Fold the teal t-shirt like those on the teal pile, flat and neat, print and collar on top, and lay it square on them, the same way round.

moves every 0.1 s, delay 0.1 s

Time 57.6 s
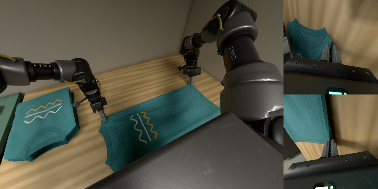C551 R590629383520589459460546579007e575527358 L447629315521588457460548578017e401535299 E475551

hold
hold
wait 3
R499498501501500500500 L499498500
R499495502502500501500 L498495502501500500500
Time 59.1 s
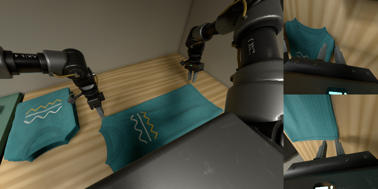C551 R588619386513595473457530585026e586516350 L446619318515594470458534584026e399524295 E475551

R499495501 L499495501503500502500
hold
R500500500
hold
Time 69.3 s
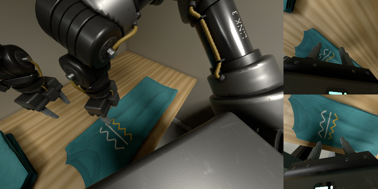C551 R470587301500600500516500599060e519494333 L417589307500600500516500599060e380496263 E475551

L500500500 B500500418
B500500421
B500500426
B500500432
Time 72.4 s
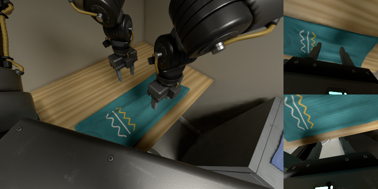C554 R517586306500600500575500566060e576493300 L480588344500600500574500567060e423495333 E514554

R498517501 L499516500
R497525501 L498523501
R497530502 L498528501
R496531502 L499530501500499500500
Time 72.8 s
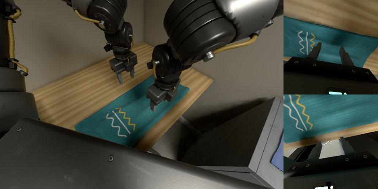C554 R517592306500600500575500566060e574497304 L480594344499600500574500567060e424499336 E514554

R496532501500499500500 L499531500
R496533501 L498530500
R497533501e489522512 L498530500e505518510
R496532502 L498530500
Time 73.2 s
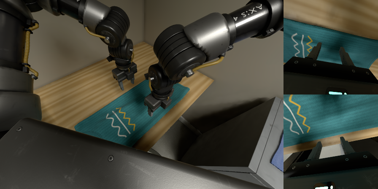C554 R515605307500600500574500567060e569507310 L479607344499600500574501568060e426507341 E514554

R496532502 L499531500
R496533501 L499531501
R497531501 L498529501
R497527501 L498526500
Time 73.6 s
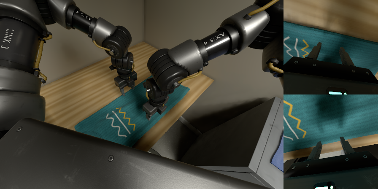C554 R513619308500600500574500567060e565517315 L478620344499600500574501568060e428516346 E514554

R498520501 L499519500
R499513500 L500512500
R499510500 L500509500500499500500
R500510500500499500500 L500510499
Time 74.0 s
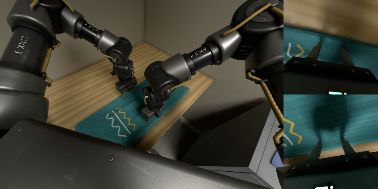C554 R513628308500600500574500567060e563525317 L478628345499600500574500568060e429523348 E514554

R500510500 L500510500
R500508500 L500508500
L500505500
Re499499500
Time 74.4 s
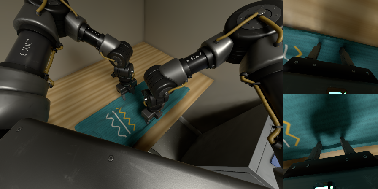C554 R512632308500600500574500568060e562528318 L478632345500600500573500568060e430526349 E514554

hold
hold
R500503500500500500490 L500505500500500500490
hold
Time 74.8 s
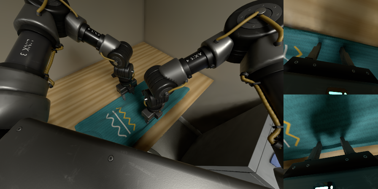C554 R512632308500600500574500568060e562528318 L478632345500600500573500568060e430526349 E514554

hold
hold
R501503500500500500497
hold
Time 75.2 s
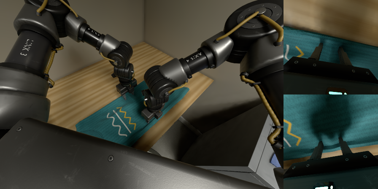C554 R512632308500600501574500568048e562528318 L478632345500600501573500568050e430526349 E514554

hold
hold
R501503500499500499492 L500505500499500500490
hold
hold
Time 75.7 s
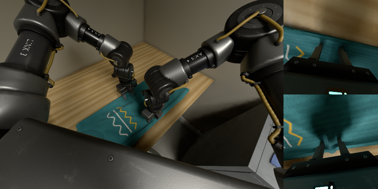C554 R512632308500600501574500568041e562528318 L478632345500600500573500568050e430526349 E514554

hold
hold
hold
L499505500
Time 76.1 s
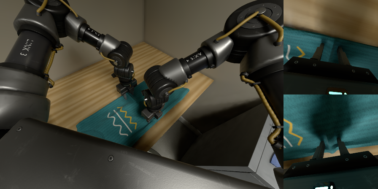C554 R512632308500600500574500568040e562528318 L478632345500600500573500568040e429526349 E514554

hold
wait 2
R501503501500500500490 L499505500500500500490
hold
hold
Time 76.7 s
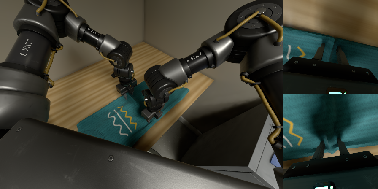C554 R512632308500600501574500568040e562528318 L478632345500600500573500568032e429526349 E514554

hold
R500503500500500500497
hold
hold
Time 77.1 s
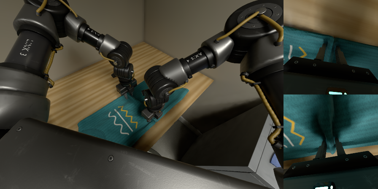C554 R512632308500600501574500568028e562528318 L478632345500600500573500568031e429526349 E514554

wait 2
R501504500499500500492 L499505500500500501490
hold
R501503501
hold
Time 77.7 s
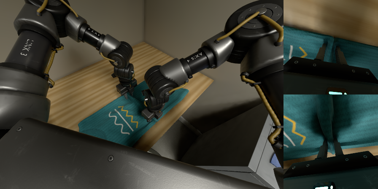C554 R512632308499600500574500568021e562528318 L478632345499600501573500568027e430526350 E514554

L499505501499500500497
hold
hold
hold
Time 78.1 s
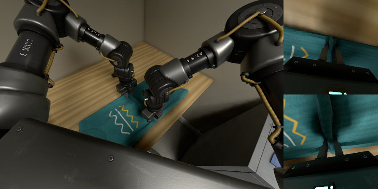C554 R512632308500600500574500568021e562528318 L478632345500600500573500568019e429526350 E514554

R501504500500500499490 L499505500500500500490
R501504501500500499490 L499505500500500500490
R501503501500500500491 L499505500500500500495
R501504501500501500494 L500505500499500500495
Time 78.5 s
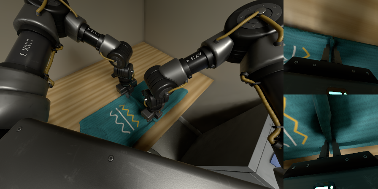C554 R512632308500600501574500568011e562528318 L478632345500600501573500568008e429526349 E514554

R501504500500501500495
hold
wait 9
R501501500 L499502501
R501497500 L499499501
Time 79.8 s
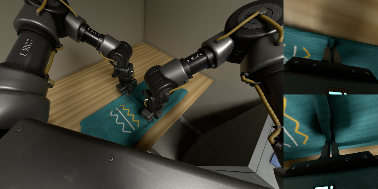C554 R512632308500600501574500567008e562528318 L478632345500600500573500568008e429526349 E514554

R501490500 L500492500e501490497
R500483500 L500483500
R500476500 L500476500
R500474499 L500473500
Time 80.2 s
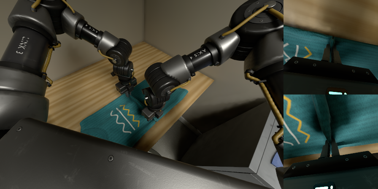C554 R512627308500600501574500567007e563522316 L478627345500600500573500568008e428520347 E514554

R500473500 L499473500
R501474499 L500474500
R501473499e504477490 L500473500
R500473499e503475489 L500472500
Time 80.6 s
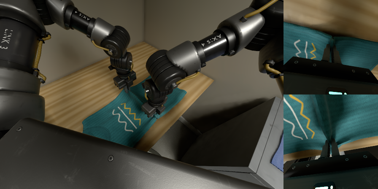C554 R513617308500600501574500567007e565516314 L478617345500600500573500568008e426514345 E514554

R500473499e504478490 L500473500
R500473500 L500473500
R501474500 L500474500
R500474500 L500474500
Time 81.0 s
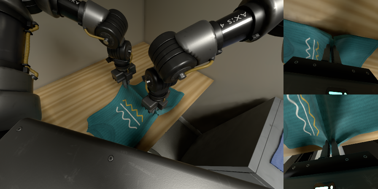C554 R513606308500600501574500567007e567507310 L478606345500600500573500568008e424507341 E514554

R500476499 L500476500
R500479499 L500479500
R500485500 L500484501e500488492
R500491500 L500491500
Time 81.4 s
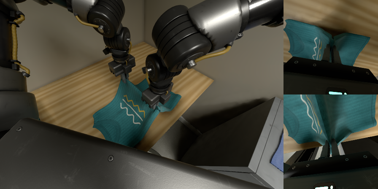C554 R513595307500600501574500567007e570500306 L478596345500600500573500568008e422501337 E514554

L500496500
R500499500
hold
hold
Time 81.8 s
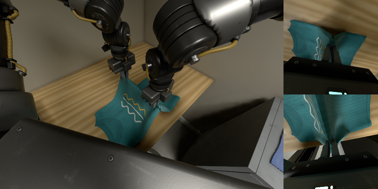C554 R513593307500600501574500567007e570499305 L478593345500600500573500568008e422498335 E514554

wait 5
R500499500
R500495500e499493498 L500495500e501495499
R500487500e499486498 L500488500e501487499
R500480499e500480499 L500479500e501480499
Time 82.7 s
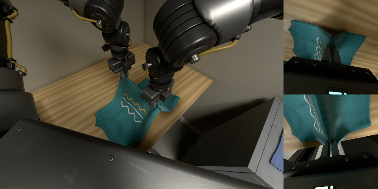C555 R513593307500600500574500567008e570498304 L478593345500600500573500568008e422498335 E514554

R500474499500500500500e501476498 L500474499e500476499
R501472500e501475498 L500472500e500475498
R501476500e500477499 L500476500e500478500
R500479500e500479500 L500479500e501479501
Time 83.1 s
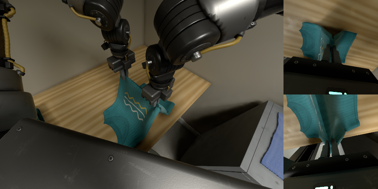C554 R513591308500600501574500567008e570498304 L478591345500600500573500568008e421498334 E514554

R500479500e499479500 L500479500e501479501
R500478500e500479500 L500478500e501478500
R500479499e500479500 L500479499e501479500
R500482500e499481501 L500482499e501481501
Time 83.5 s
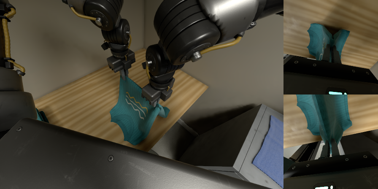C554 R513591307500600500574500567008e570498304 L478591345500600500573500568008e421498334 E514554

R500488500e498485503 L500488500e502485503
Le502494503
hold
hold
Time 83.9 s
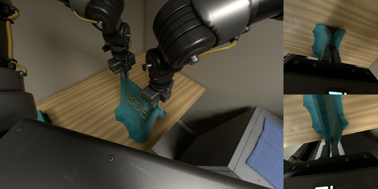C554 R513593308500600501574500567008e570498305 L478594345500600500573500568008e422498335 E514554

hold
hold
hold
hold
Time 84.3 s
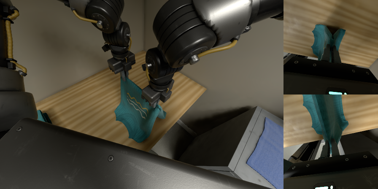C554 R513593307500600501574500567008e570498305 L478593345500600500573500568008e422498335 E514554

R500498500 L500498500
R500497500 L500497500
R500494500 L500494499
R500491499 L500491499
